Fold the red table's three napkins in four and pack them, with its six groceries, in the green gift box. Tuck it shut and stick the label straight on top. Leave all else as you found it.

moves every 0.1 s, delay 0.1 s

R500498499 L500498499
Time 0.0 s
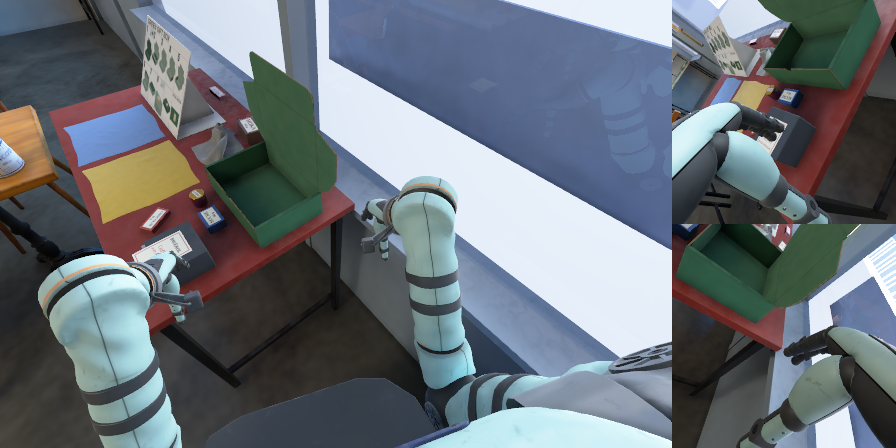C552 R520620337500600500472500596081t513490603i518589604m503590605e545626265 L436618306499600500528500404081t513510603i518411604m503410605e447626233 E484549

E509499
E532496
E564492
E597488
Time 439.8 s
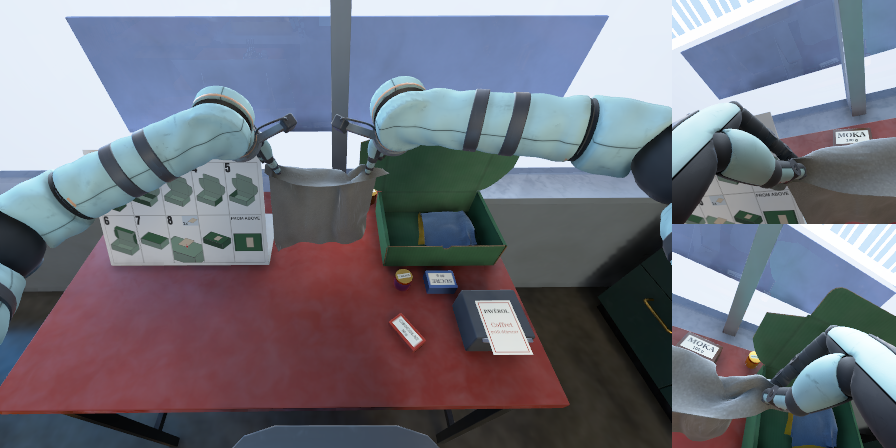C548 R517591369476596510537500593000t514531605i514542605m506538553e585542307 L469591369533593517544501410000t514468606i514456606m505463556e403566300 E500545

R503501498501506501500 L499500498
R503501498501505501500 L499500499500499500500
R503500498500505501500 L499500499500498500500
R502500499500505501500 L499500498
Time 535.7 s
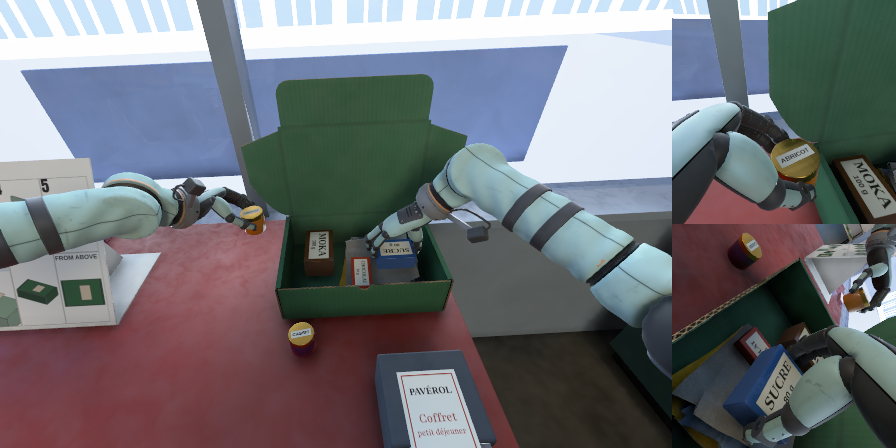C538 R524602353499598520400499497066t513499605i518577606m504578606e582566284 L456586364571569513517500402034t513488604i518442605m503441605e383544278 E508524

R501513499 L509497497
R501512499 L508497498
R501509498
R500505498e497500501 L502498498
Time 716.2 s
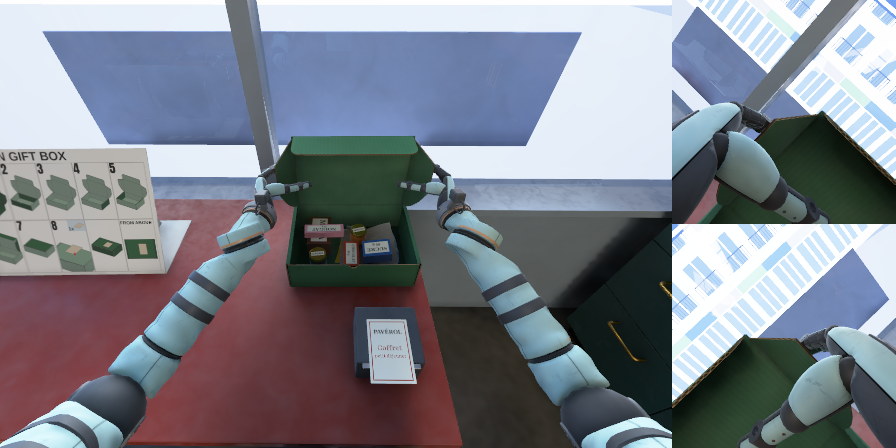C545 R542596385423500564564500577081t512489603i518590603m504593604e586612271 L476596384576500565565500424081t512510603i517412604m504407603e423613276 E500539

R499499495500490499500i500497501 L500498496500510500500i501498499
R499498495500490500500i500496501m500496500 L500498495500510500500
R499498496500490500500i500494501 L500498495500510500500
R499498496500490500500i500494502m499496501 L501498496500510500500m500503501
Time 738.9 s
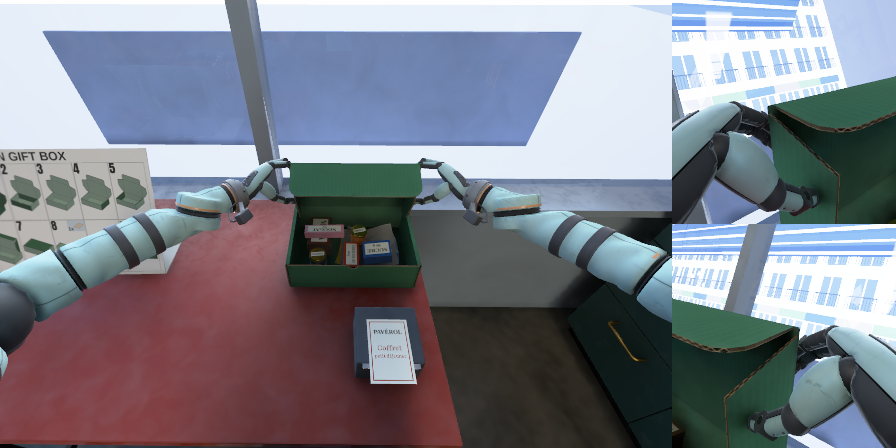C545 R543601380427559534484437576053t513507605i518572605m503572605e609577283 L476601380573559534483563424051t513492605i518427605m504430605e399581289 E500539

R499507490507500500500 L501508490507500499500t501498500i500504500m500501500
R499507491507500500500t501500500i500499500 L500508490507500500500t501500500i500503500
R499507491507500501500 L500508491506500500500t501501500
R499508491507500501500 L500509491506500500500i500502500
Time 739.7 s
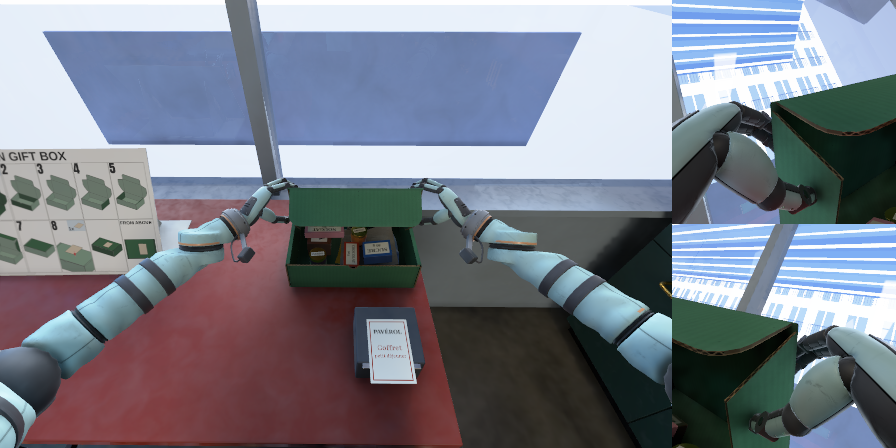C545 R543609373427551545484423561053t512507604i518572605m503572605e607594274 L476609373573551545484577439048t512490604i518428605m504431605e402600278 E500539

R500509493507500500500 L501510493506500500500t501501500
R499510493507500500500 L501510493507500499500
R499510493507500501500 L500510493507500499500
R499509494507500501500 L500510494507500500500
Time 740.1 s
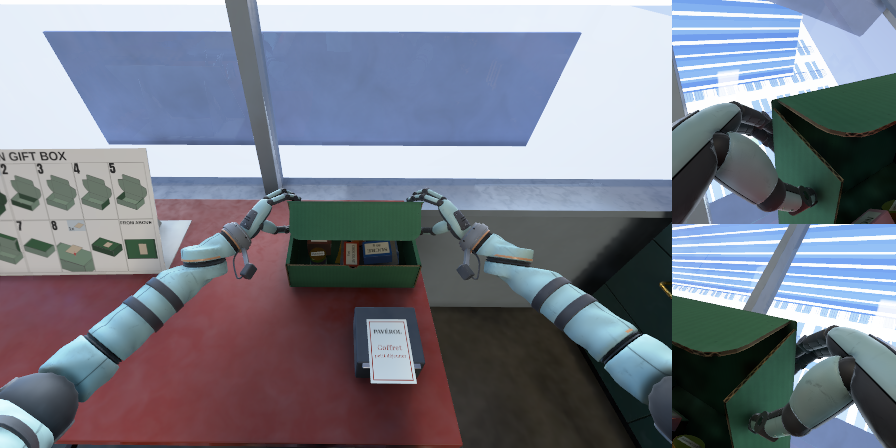C544 R543613370427546550484417553053t512507604i518572605m503572605e604601270 L476613371573546550484583447049t512491604i518428605m504431605e407608273 E500539

R499507495505500500500 L500508495505500500500
R499505496503500500500 L501505496503500500500
Ri499499500 L500503498502500500500
Rt502501501 L500500499
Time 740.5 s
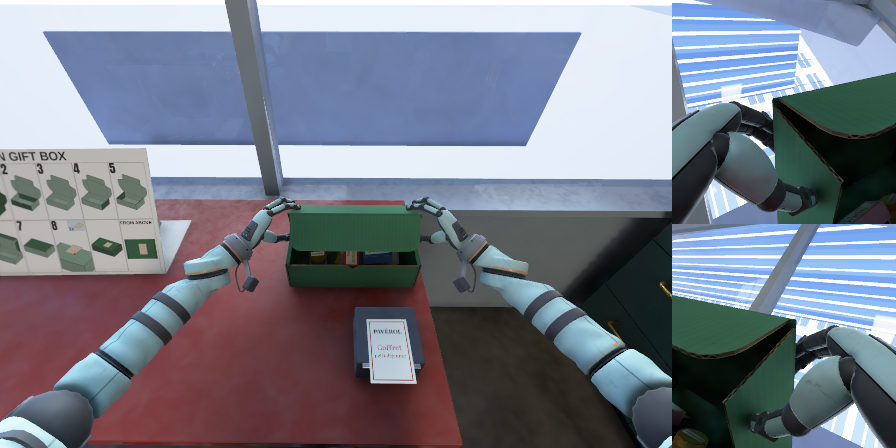C544 R543617369427542553484413547053t513507604i518572605m503572605e601605268 L476617369573542553483587453049t512491604i518428605m504431605e410612270 E500539

hold
Ri500499500
Rt502500500m500499500
R501498499501501500500t501502500i500497500 L500498499500500501500
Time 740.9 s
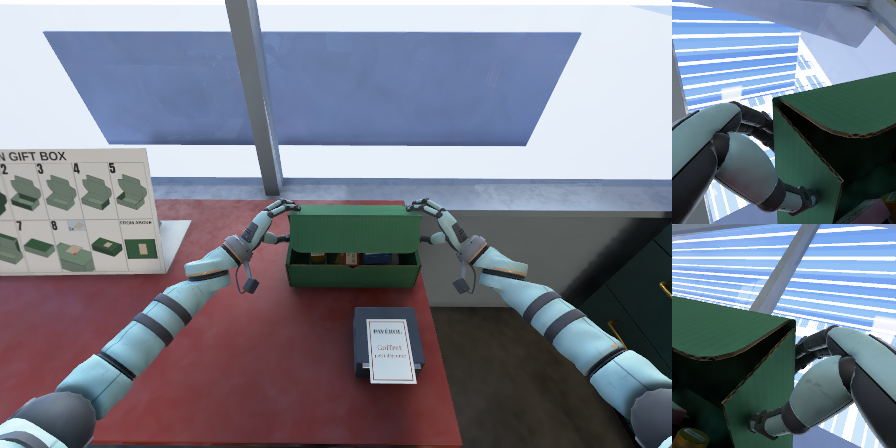C544 R543617369426542553484413547053t513507605i517572605m503572605e601605268 L476617369573542553483587454050t512491604i518428605m504431606e411612270 E500539

R503498497t501512499i500491500m500495500 L499498499500501502500
R506497496500500500500t501522497i500485499m500492499 L498498500500503505500
R508495494t501522496i500485498 L498497500500504507500
R509494493t501515497i500485498m500492499 L498497500500504508500t501500500m500498500
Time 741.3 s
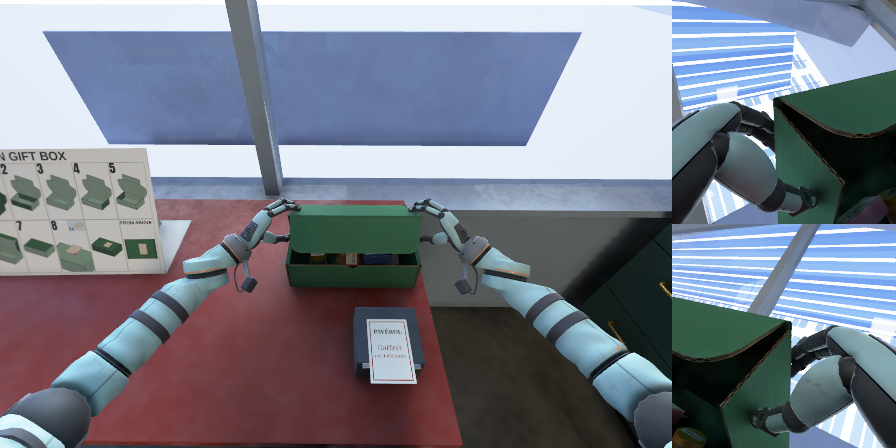C545 R544617368427541554485413546047t513511605i517570605m503569605e602605267 L476617369573544552481587454050t512492604i518428605m504431606e409610271 E500539

R509493492t501506499m500493499 L498496500500505508500t501501500m500497500
R507493493t501499501i500493499m500495500 L498496500500505508500
R504492493t500486503i500506501m500503501 L499498499500504509500
R502490493498502498500t499481502i501517501m500511501 L499498499500503507500
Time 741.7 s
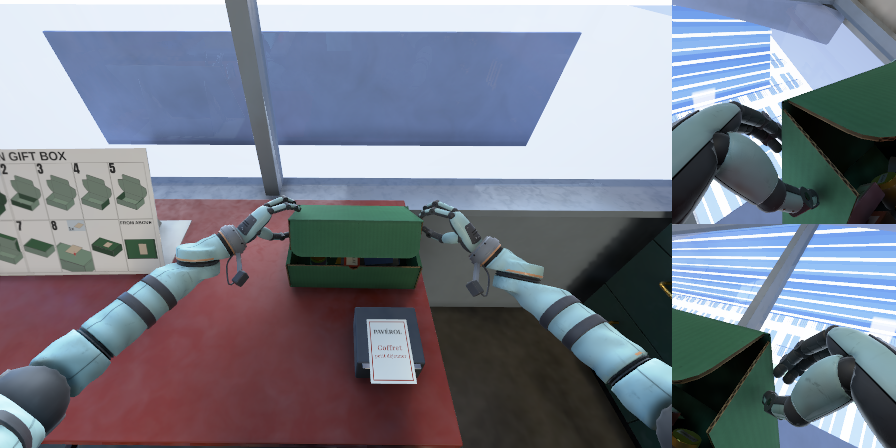C545 R548614366427542554484413546018t513528602i517556604m503559604e606604265 L474617369570554547465583457052t513493604i518429605m504429605e403603275 E500539

R500490494496503497500i501518501m500511501
R500493497t500490500i500509500
Ri500501500
R500498500500500500500 Li499501500
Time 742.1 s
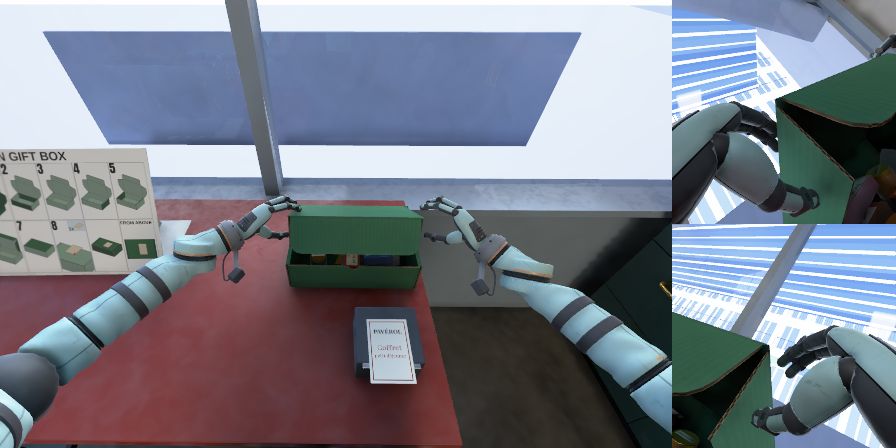C544 R548612364430546554483415550047t512511604i518572605m503569605e609602262 L474617369568558545459581457052t513493604i518428605m504428605e401600277 E500539

hold
hold
R499494497498502498500
R499488496496503497500 Li500501500
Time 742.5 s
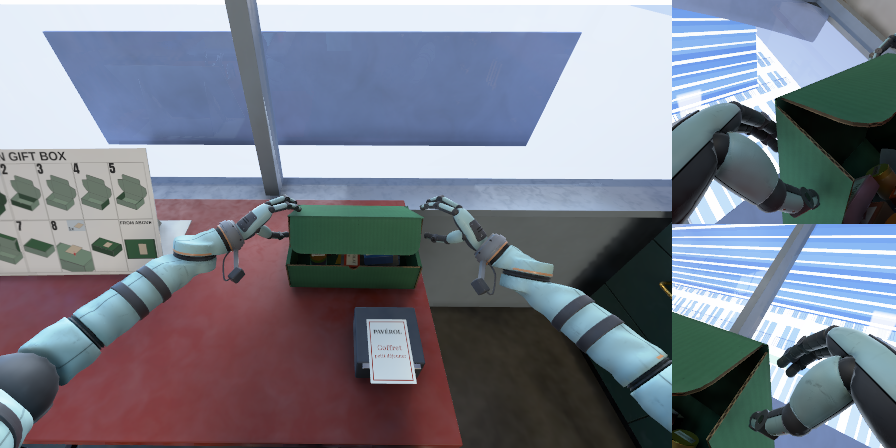C545 R548612364430546554483415550050t513508604i518571605m503570605e609601262 L474617369568558545459581457052t513493604i517428605m504428605e401600277 E500539

R499483494494505495500
R498481493492507493500
R497480492491507493500
R496480493490507493500 Li501501500
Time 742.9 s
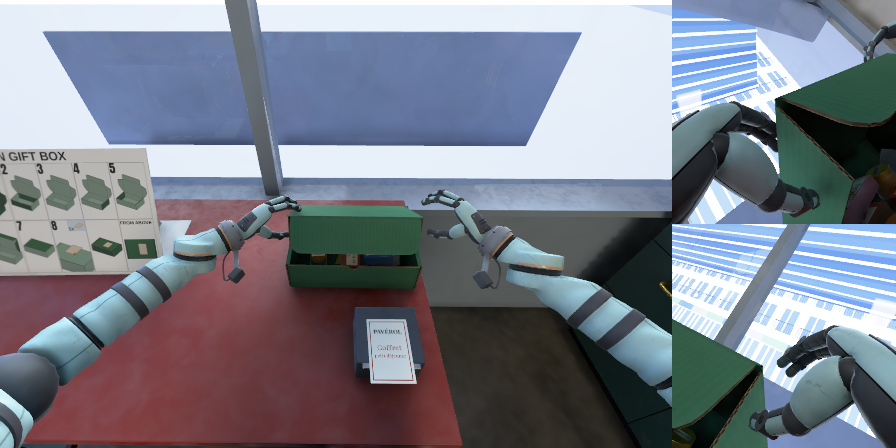C545 R548606362438556555482421559050t513508604i518571605m503570605e615595261 L474617369568558545459581457053t513493604i517428605m504428605e401600277 E500539

R496483494490507493500
R497485494491507493500 Li501502500
R497487495491507493500
R496490496491508493500
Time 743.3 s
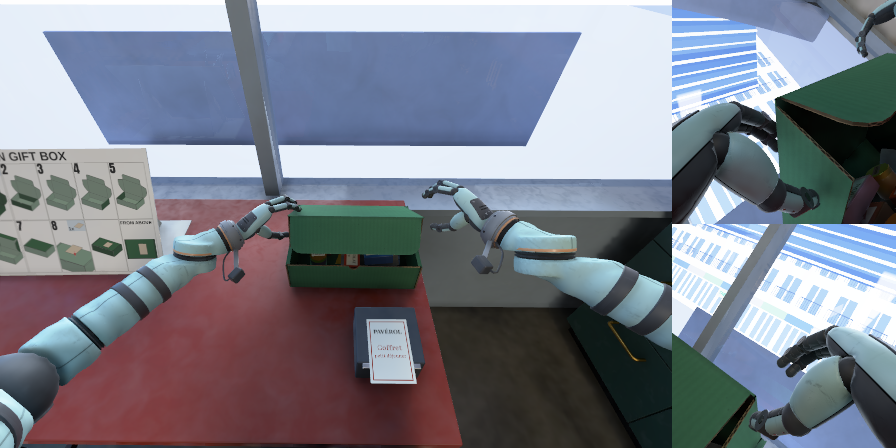C545 R547599359450569552481433572050t513508604i518571605m503570605e622581264 L474617369568558545459581457053t513493604i518428605m504428605e401600277 E500539

R493492496490508493500
R489494497490507493500
R481496498491507492500
R473496498491507492500
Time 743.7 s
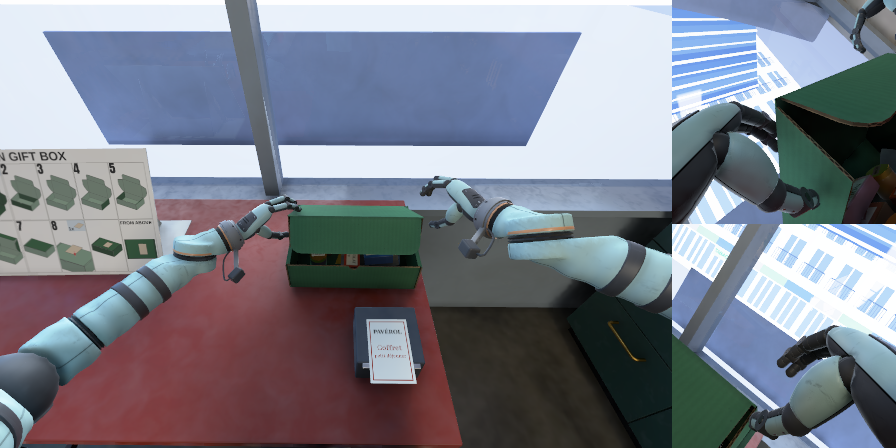C544 R545597358462580547484444582050t513508604i518571605m503570605e621571271 L474617369568558545459581457052t513493604i518428605m504428605e401600277 E500539

R467496499490507493500e473496535 Li500502501
R463496499490507493500e466497537
R461496499491508492500e461498537 Li499502500
R463497499491508492500
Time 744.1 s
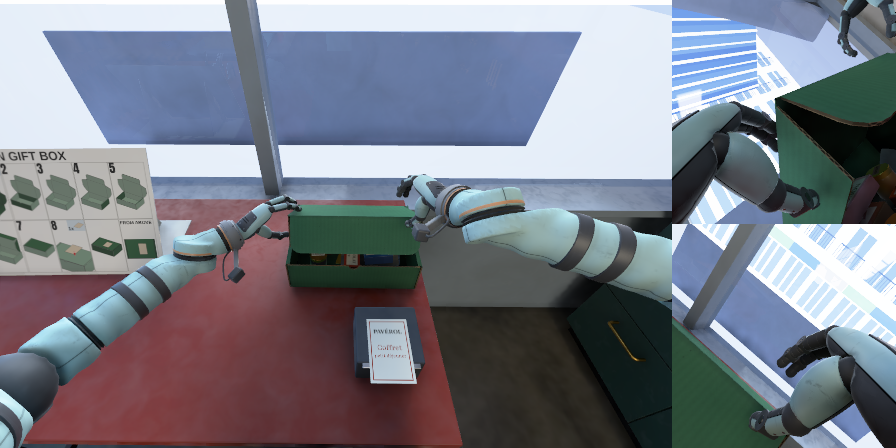C545 R533596358475589538488459590050t513508604i518571605m503570605e610569285 L474617369568558545459581457053t513493604i518428606m504428605e401600277 E500539

R467498499491507492500
R472497500491507493500
R479499500493506495500
R484502500496504496500 Li500503500
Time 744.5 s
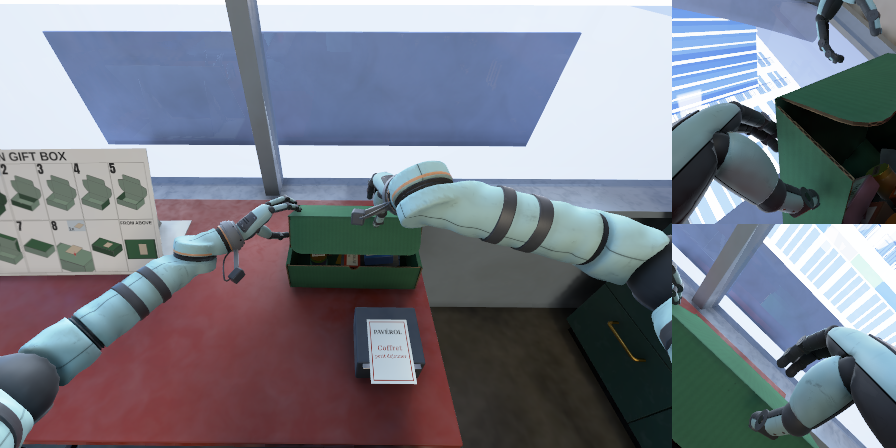C545 R517596357491597525496475597050t513508604i518571605m503570605e592568298 L474617369568558545459581457052t513493604i517428605m504428605e402600277 E500539

R487506502497502497500
R489509504497502498500
R491513505497502498500
R492514505498502498500
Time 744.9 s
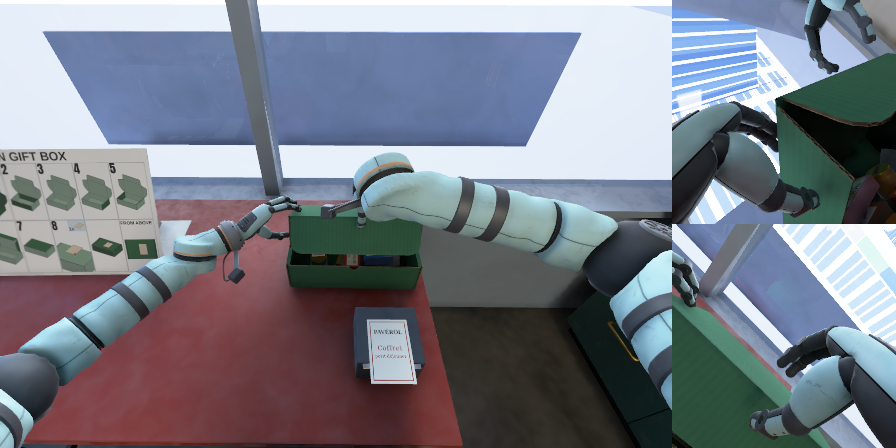C544 R511599359497598519499481598050t513508604i518571605m503570605e583568302 L474617369568558545459581457052t513493604i517428605m504428605e402600277 E500539

R495512504498502498500 Li501503500
R498509503
hold
R501500499
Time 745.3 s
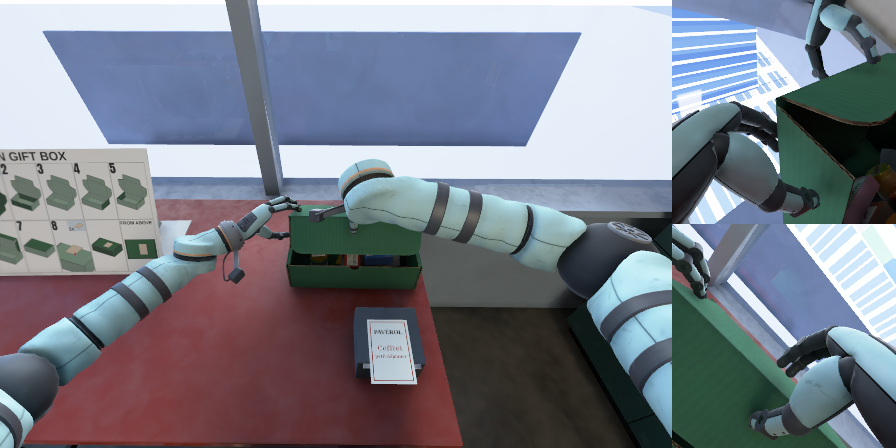C545 R508605361500599515501485599050t513508604i518571605m503570605e578570303 L474617369568558545459581457052t513493604i518428605m504428605e402600277 E500539

hold
hold
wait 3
R502498499
Li500502500
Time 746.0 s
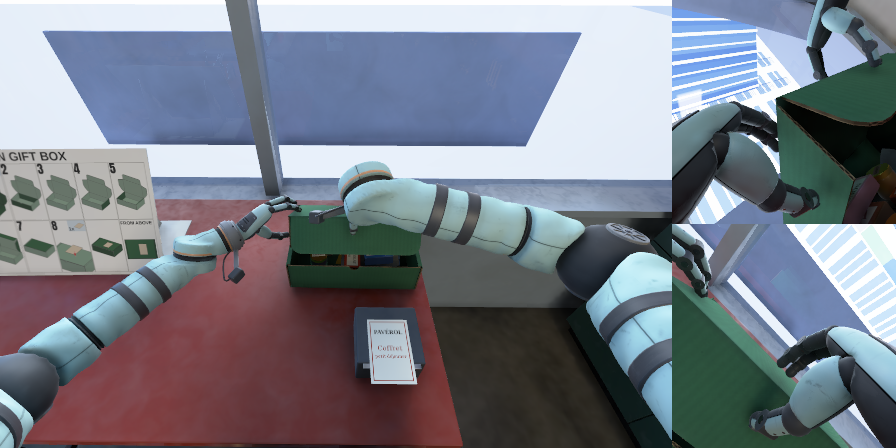C545 R509606361500599516501484599050t513508604i518571605m503570605e578570303 L474617369568558545459581457052t513493604i518428605m504428605e402600277 E500539

hold
hold
R500500498 Li499503500
R500502497
R500504497501500500500
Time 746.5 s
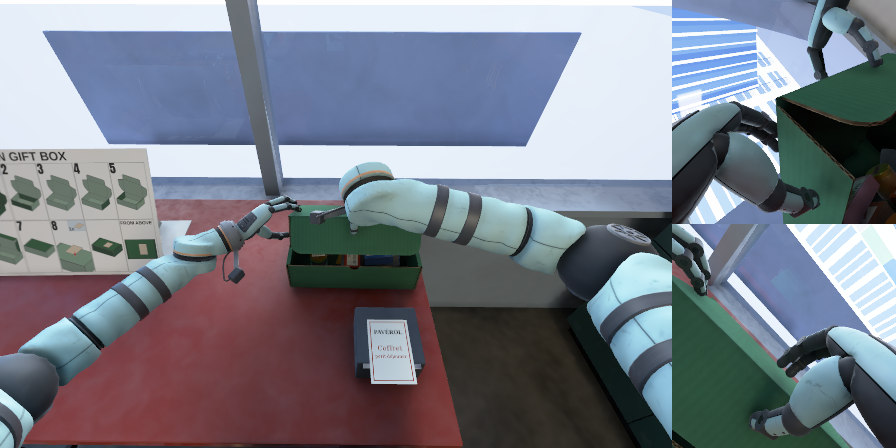C545 R509606361500599516501484599050t513508604i518571605m503570605e578571303 L474617369568558545459581457052t513493604i518428605m504428605e402600277 E500539

R501505497502500500500
R501505497505500500500
R500504497508500500500
R500504496509500500500 Li501502500
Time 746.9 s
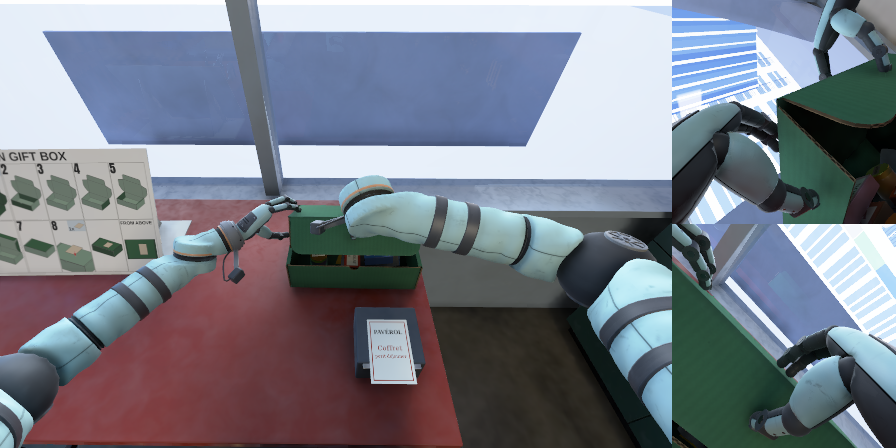C544 R509609360500598521501479598050t513508604i518571605m503570605e579573302 L474617369568558545459581457052t513493604i517429605m504428605e402600277 E500539

R501505496509500500500e502506498
R501505497509500500500 Li501500500
R500504497509500500500 Li500499500
R500505497508500500500 Li500498500
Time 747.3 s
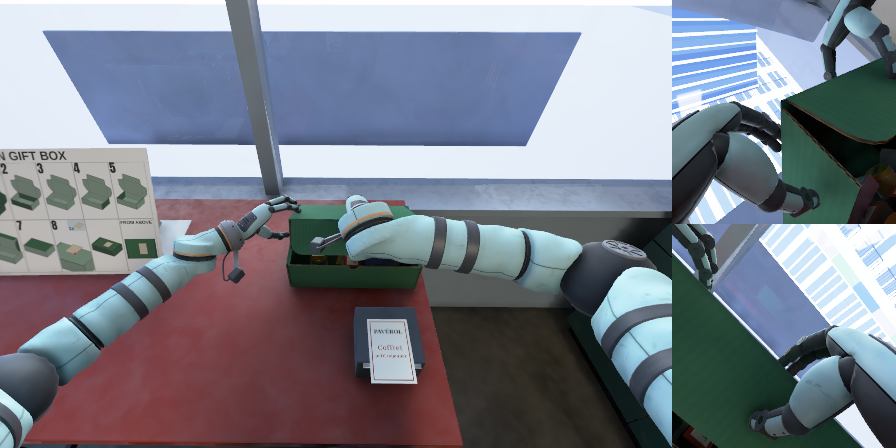C545 R509611360500594534501466594051t513508604i518571605m503571605e581576301 L474617369568558545459581457051t513493604i518430605m504428605e402600277 E500539

R501505497509500500500
R501505497509500500500
R500506497509500500500
R500506497509500500500
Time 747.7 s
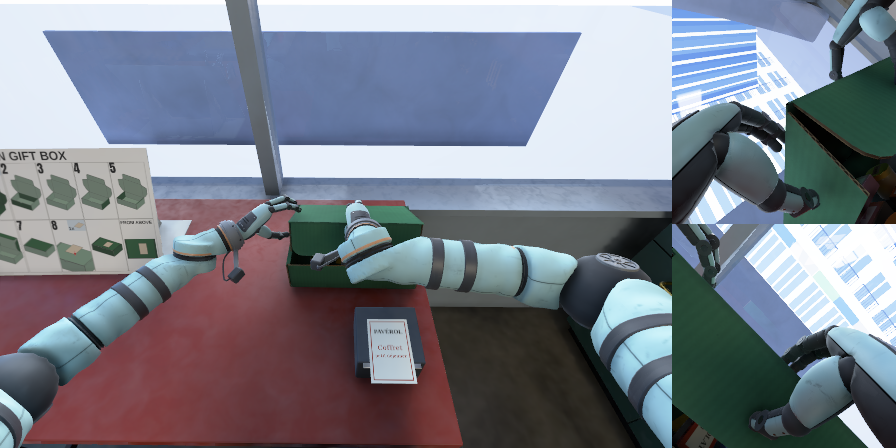C545 R509613359500589546501454589051t513508604i518571605m503571605e581580299 L474617369568558545459581457052t513493604i518429605m504428605e402600277 E500539

R501506497508501500500t499500501i500499500
R501504498507500500500e499504498
R501503498505500500500e499501500
R501501499503500500500t500501500
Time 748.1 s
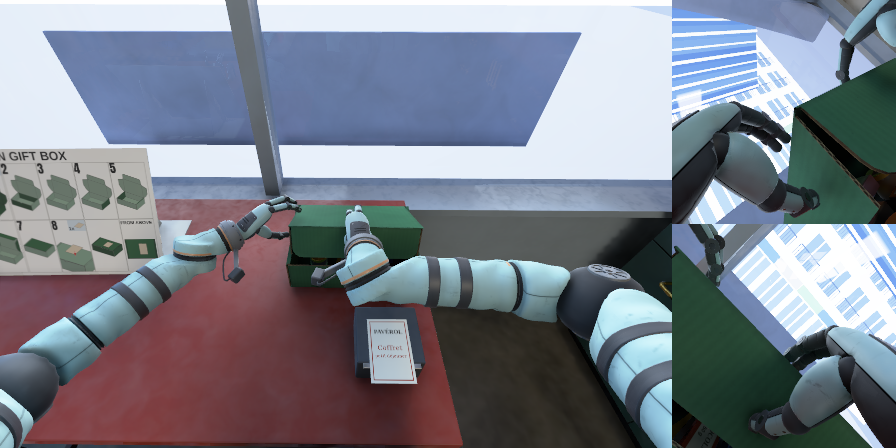C544 R509615359500583556501444583051t512507605i518571605m503571605e581583298 L474617369568558545459581457052t513493604i518429605m504428605e402600277 E500539

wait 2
Rm500499499
Rt500502499
R501500499501500500500
R501501499503500500500
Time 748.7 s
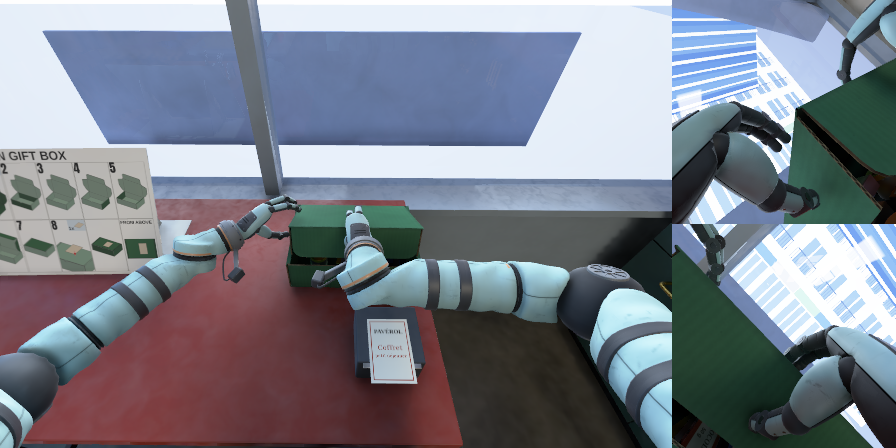C545 R509615358501582557501443582051t512507605i518571605m503571605e581583298 L474617369568558545459581457052t513493604i518429605m504428605e402600277 E500539

R500502499505500500500i499498499
R500503498505500500500m500499500
R501503498505500500500m500499501
R501503498506500500500
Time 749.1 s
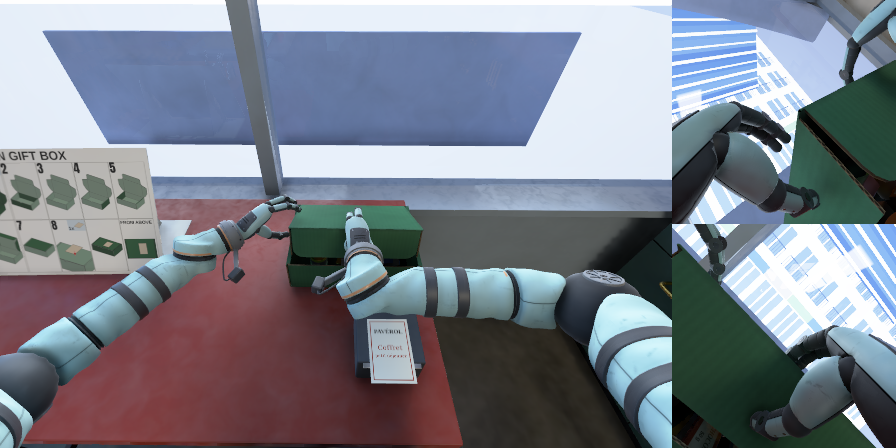C545 R509616358501578563501437578050t512508604i517571605m503571605e581585297 L474617369568558545459581457052t513493604i518429605m504428605e402600277 E500539

R500504498505500500500
R500505498504500500500t501501501i500499501
R501504498504500500500
R501504498504500500500i501499501
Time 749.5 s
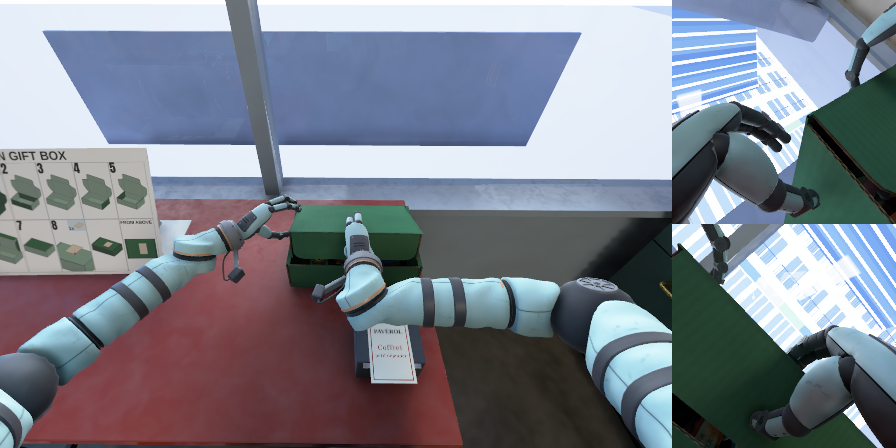C545 R509618358501573568501432573049t512509604i517570605m503571605e580588296 L474617369568558545459581457052t513493604i518429605m504428605e402600277 E500539

R501505498503500500500
R501505498502500500500t501500500
R500504498502500500500
R500504498
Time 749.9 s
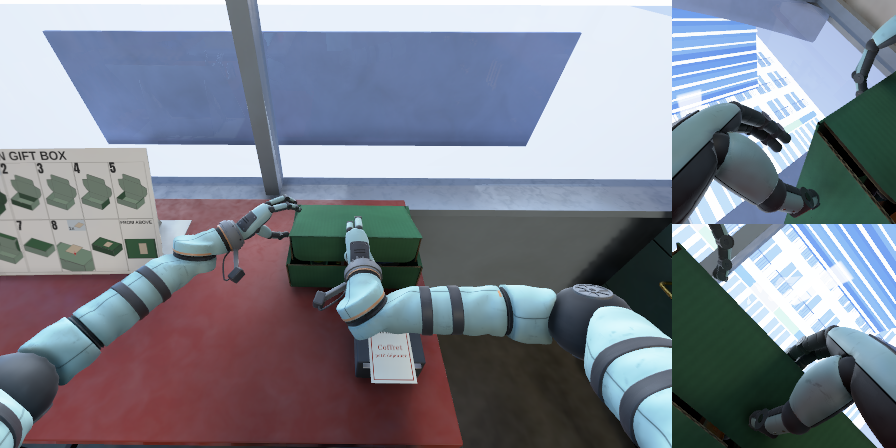C545 R509620357501571571501429571049t513509605i518570606m503571606e580590295 L474617369568558545459581457052t513493604i518429605m504428605e402600277 E500539

R500504497500500500500t500499500
R500504497498500500500i500499500
hold
R501501498498500500500t500501500m500500499
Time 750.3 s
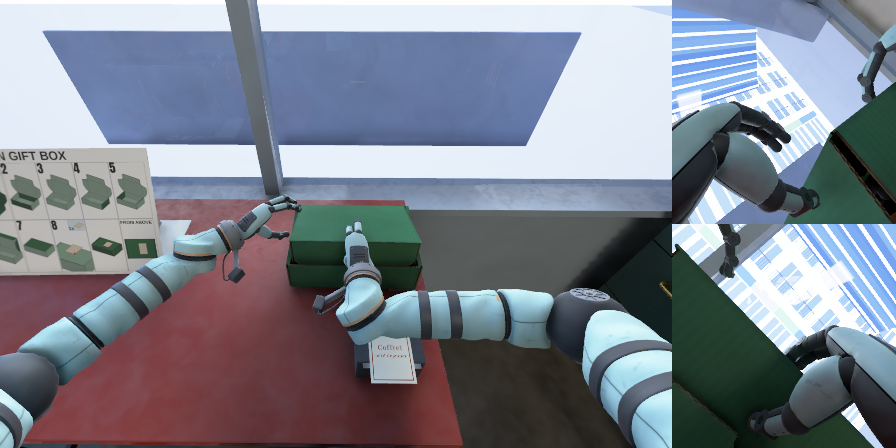C545 R509622356501571570501430571051t513507605i518570606m503571606e580591294 L474617369568558545459581457052t513493604i518429605m504428605e402600277 E500539

Ri500499500e499497502
Ri500499500
Rm500499500
Rm500498500
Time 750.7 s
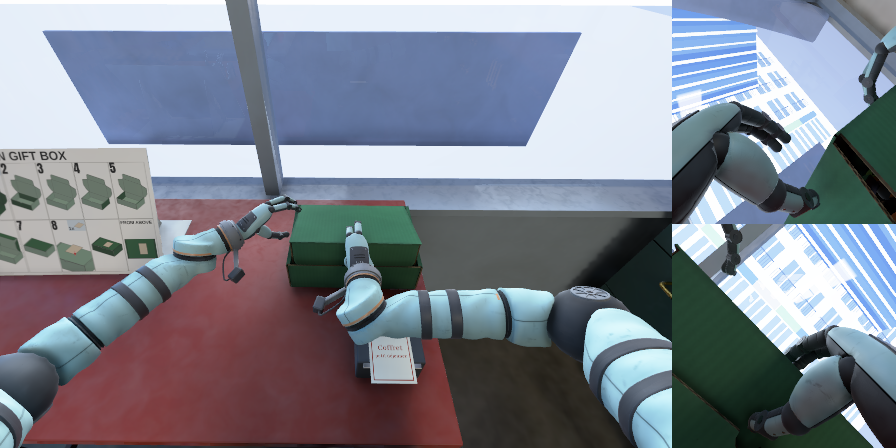C545 R509623356501572569501431572052t513507605i518571605m503572605e580590294 L474617369568558545459581457052t513493604i518429605m504428605e402600277 E500539

Rt499502500
R500498499498500500500
R500497499495500500500
R500496499492500500500t500502500
R501496499490500500500
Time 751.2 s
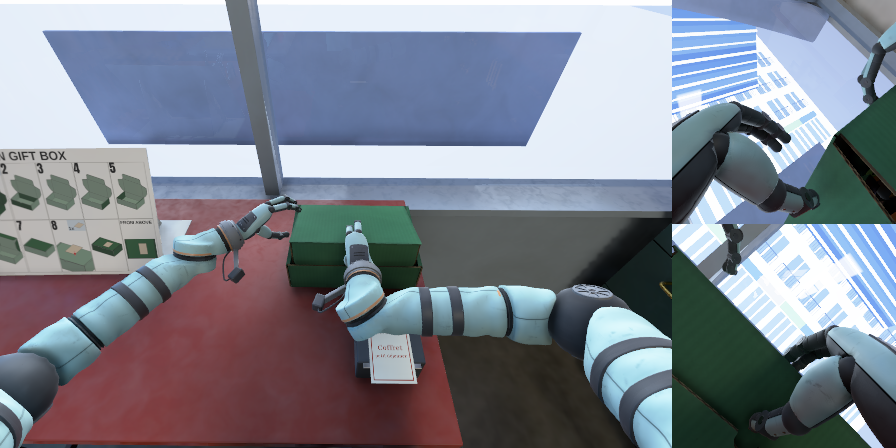C545 R509623356501576566501434576051t512508605i518571605m503571605e580590294 L474617369568558545459581457052t513493604i518429605m504428605e402600277 E500539

R501497498490500500500
R500498498490500500500m500498501e500492504
R500498498489500500500t501500500i500498500
R501498498489500500500t500499500
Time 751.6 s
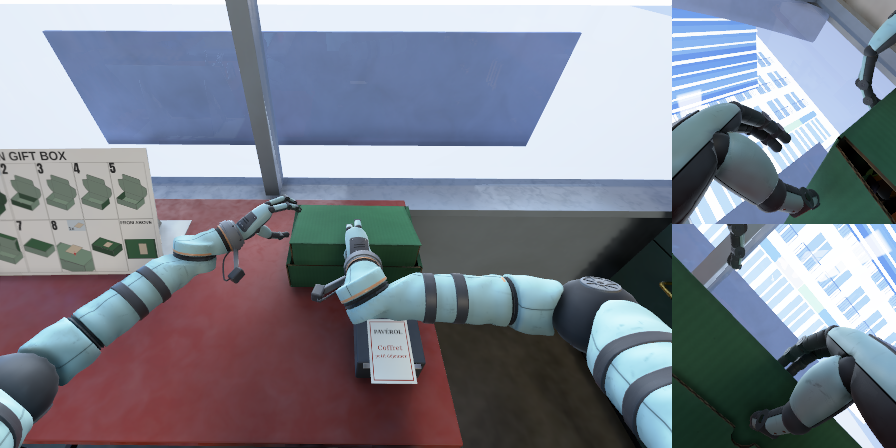C545 R509622355501585553501447585050t512509605i518571605m503571605e581587296 L474617369568558545459581457052t513493604i518429605m504428605e402600277 E500539

R501499498489500501500i500498499m500498500
R500501497489500500500i500498499
R500501498490500500500
R501501498490500500500m500498499e498493504
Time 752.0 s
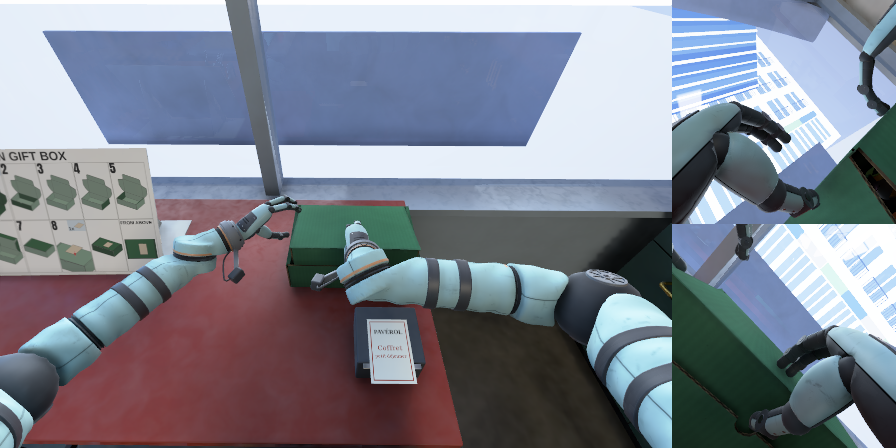C545 R509623354501592540501460592050t513508605i518570605m503571606e581585297 L474617369568558545459581457052t513493604i518429605m504428605e402600277 E500539

R501503497491500500500i500501501
R500505497493500500500
R500506498494500501500
R501506498494500501500m500497500
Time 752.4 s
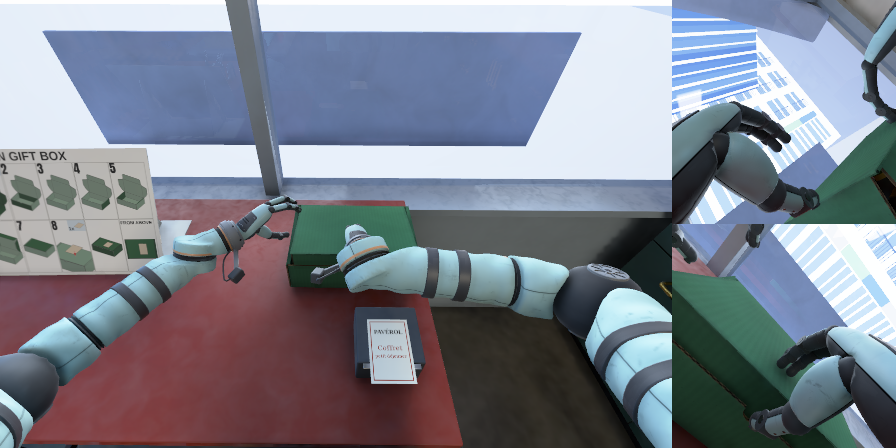C545 R509625353501596527501473596050t513508605i518570605m503571605e580583298 L474617369568558545459581457052t513493604i518429605m504428605e402600277 E500539

R501506498496500500500
R501505498498500500500
R501505498498500500500
R501505498
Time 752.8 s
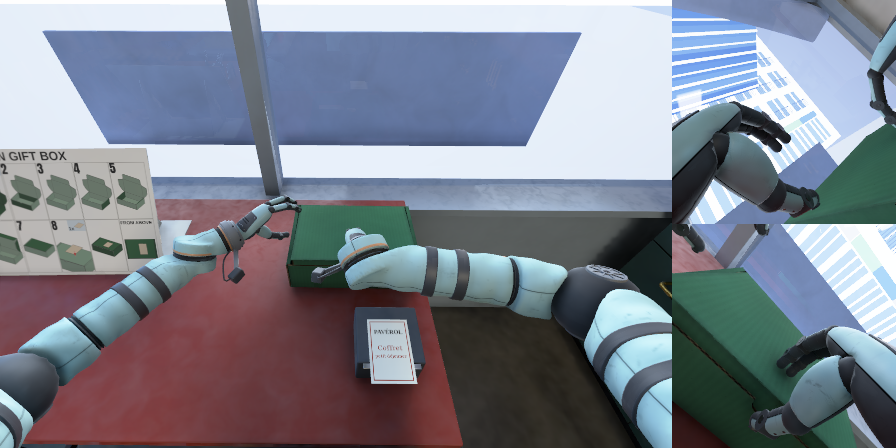C545 R509628353500598522501478598050t513508605i518570606m503571605e580584298 L474617369568558545459581457052t513493604i518429605m504428605e402600277 E500539

R500505498499500500500
R500504499499500500500
R501503499499500500500
Rm501497500
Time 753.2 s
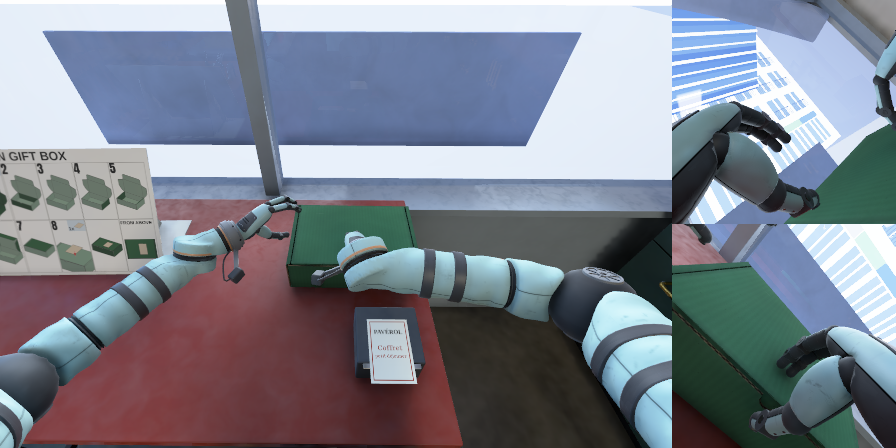C545 R509630353500598520501480598050t513508605i518570606m503571605e580585297 L474617369568558545459581457052t513493604i518429605m504428605e402600277 E500539

R501500499
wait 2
R500500499
R500502499
R500502499m500498500
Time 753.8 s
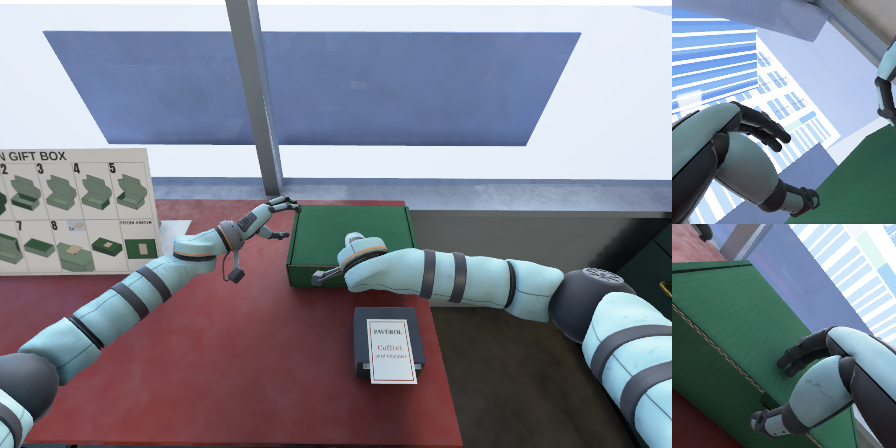C545 R509631353500598520501480598050t513508605i518570606m504570605e580585297 L474617369568558545459581457052t513493604i518429605m504428605e402600277 E500539

R501501499
R501501499
Rm499499500
hold
hold
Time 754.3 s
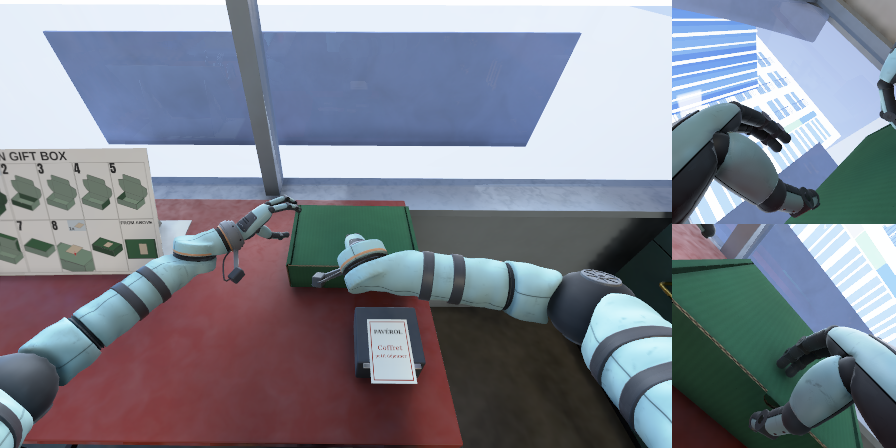C544 R509632353501598520501480598050t513508605i518570606m504570605e580585297 L474617369568558545459581457052t513493604i518429605m504428605e402600277 E500539

R501496499m500499500
R501492498e500494503
R501486498m500501500
R501482498
R500481498
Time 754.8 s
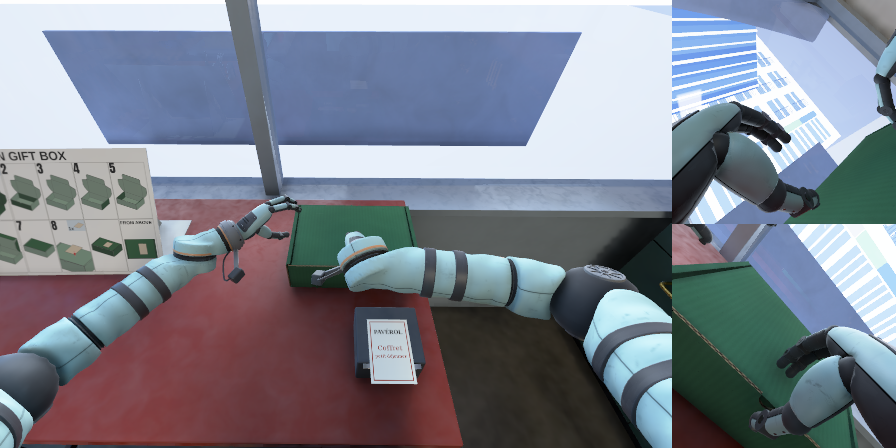C545 R509629352500598520501480598049t513508605i518570606m503569605e580583298 L474617369568558545459581457052t513493604i518429605m504428605e402600277 E500539

R500482498
R500485498
R501489499
R501494499
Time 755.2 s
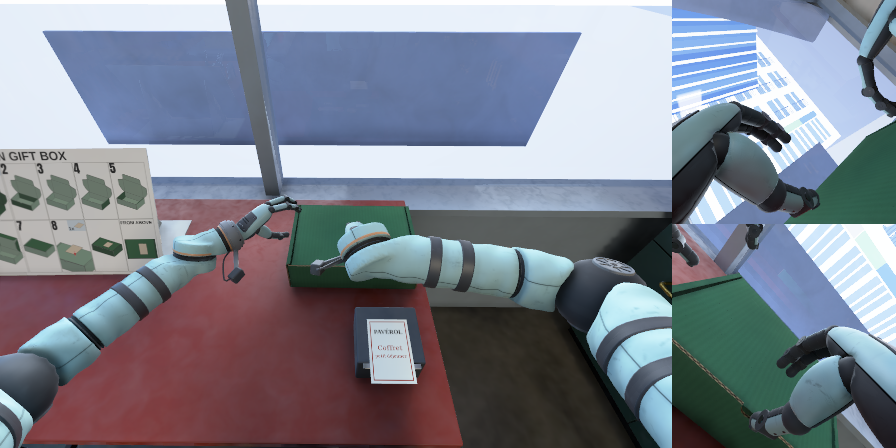C545 R509622352500598520501480598050t513508605i518570606m503570605e581581299 L474617369568558545459581457052t513493604i518429605m504428605e402600277 E500539

hold
hold
R504494495501498500500t500505500i500495500m500495500
R508489491504495501500
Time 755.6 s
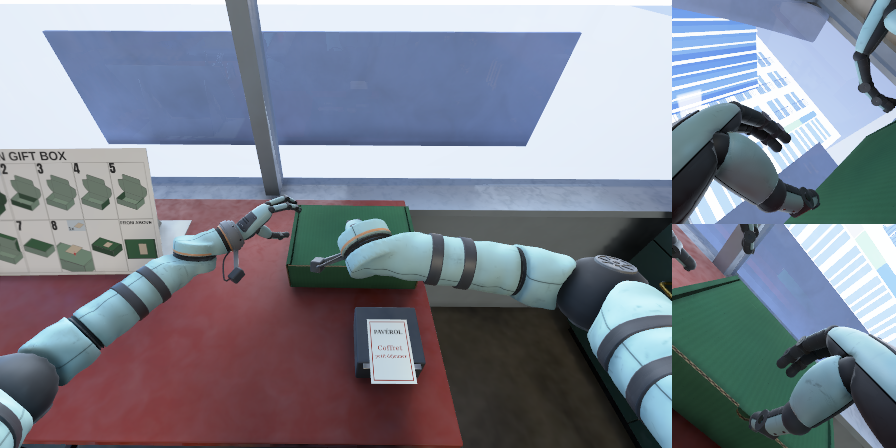C545 R509621352500598519501481598050t513508605i518570606m503570605e581580299 L474617369568558545459581457052t513493604i518429605m504428605e402600277 E500539

R512484487506491501500
R515481484508489501500t500508499i500495499e531489491
R517481482509488502500t500501500i500500499e533488488
R517484481508488502500i500501500e534490484
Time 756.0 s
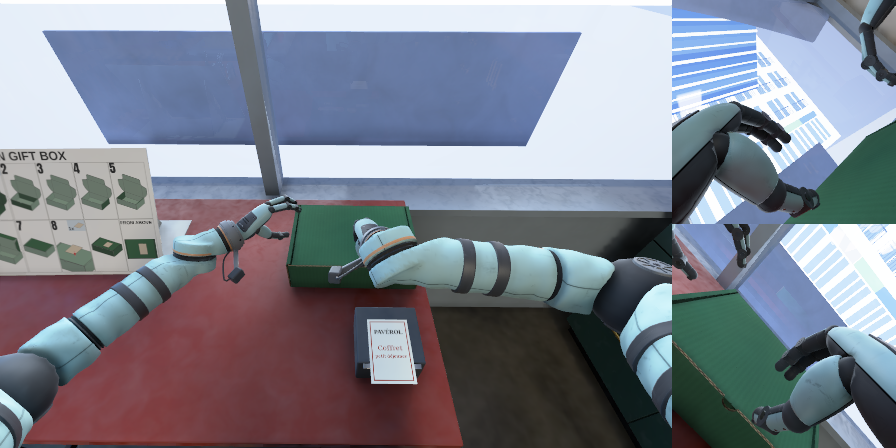C545 R513615347496596528490472595040t513513605i518565605m503566605e591577296 L474617369568558545459581457052t513493604i518429605m504428605e402600277 E500539

R517488481508488502500e533491481
R517492482508488502500
R519495481508488503500
R520496480507488505500
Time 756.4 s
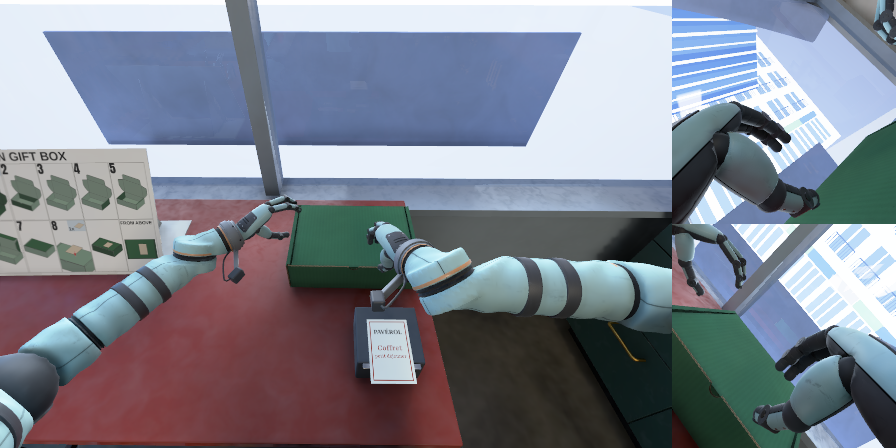C544 R519610341488592538475461589040t513514605i518566605m503565605e606574288 L474617369568558545459581457052t513493604i518429605m504428605e402600277 E500539

R521496480507487505500
R522497479507487505500
R522498479506487506500
R522497479506488506500
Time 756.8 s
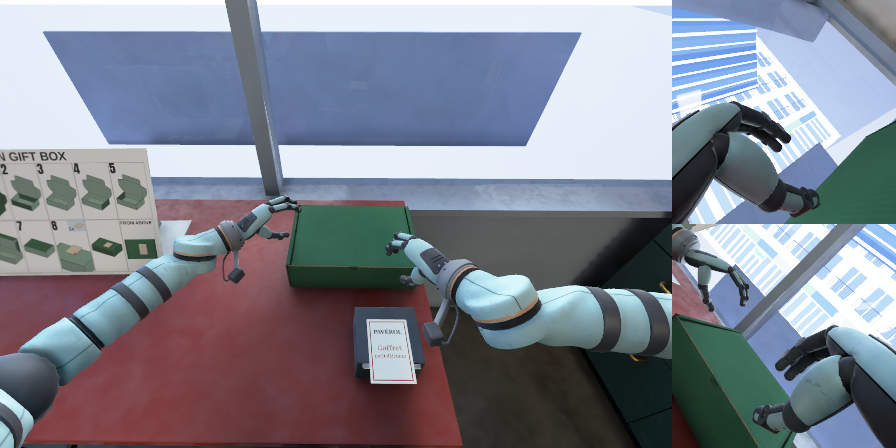C544 R529608331473585545461448576040t513513605i518566605m503565605e620569273 L474617369568558545459581457052t513493604i518429605m504428605e401600277 E500539

R522497479507488505500
R521498479507487506500
R518498479507487506500
R515498479507486506500
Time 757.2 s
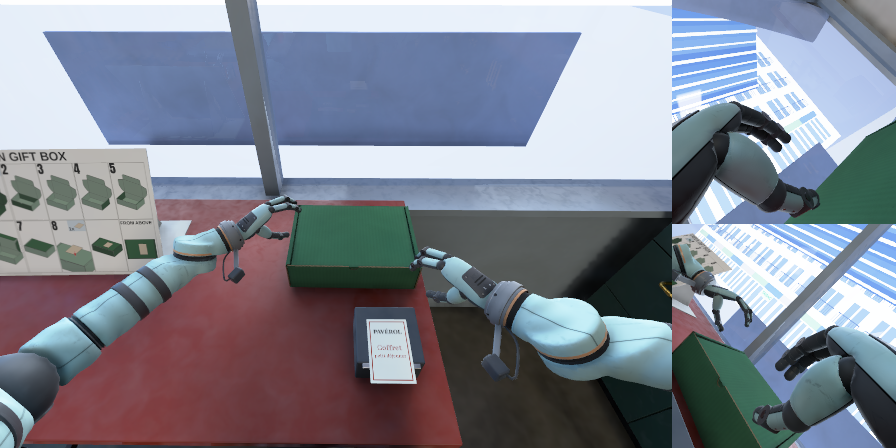C544 R538607322457578546453437562040t513513605i518566605m503565605e630566254 L474617369568558545459581457052t513493604i518429605m504428605e401600277 E500539

R513499480507486506500
R515501481506488505500e479577435
R516502483506490504500e468573444
R513502483506490505500
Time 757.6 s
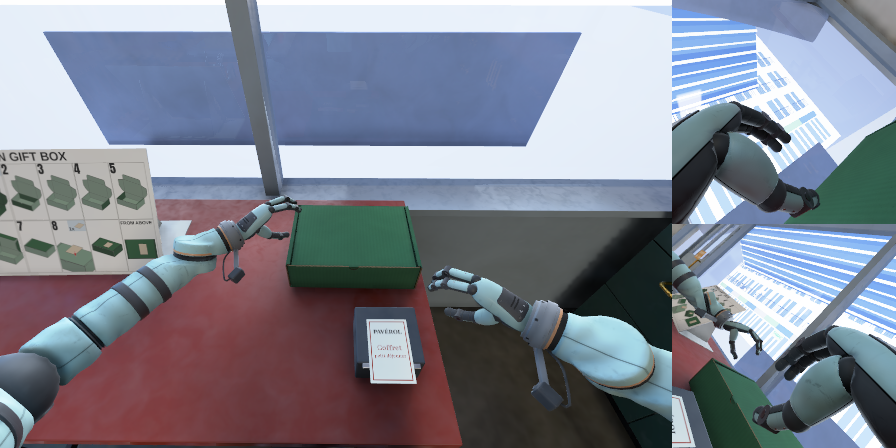C544 R544607313442569543447428544040t513513605i518566605m503565605e628586230 L474617370568558545459581457052t513493604i518429605m504428605e401600278 E500539

R507503483505488508500
R504507483504487509500
R503512483504488509500
R503516482503488509500
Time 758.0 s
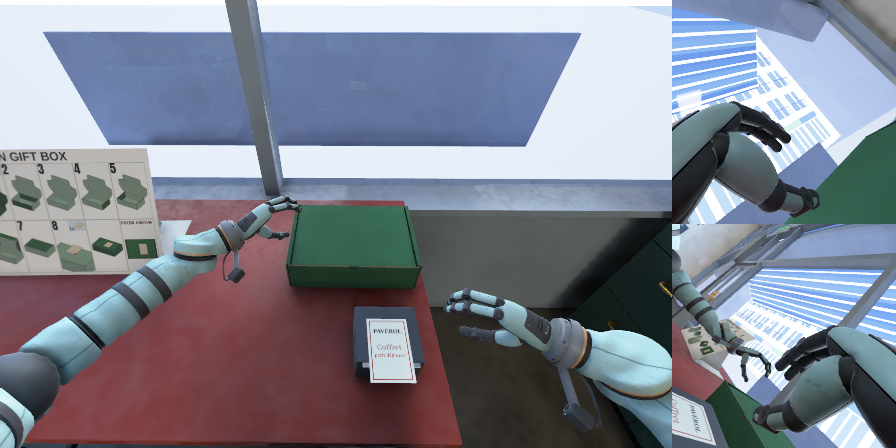C544 R548609306429561536447421530040t513513605i518566605m503565605e618603217 L474617370568558545459581457052t513493604i518429605m504428605e402600278 E500539

R502520482503487509500
R502522483503487509500
R502523486503487508500
R501523489503487508500
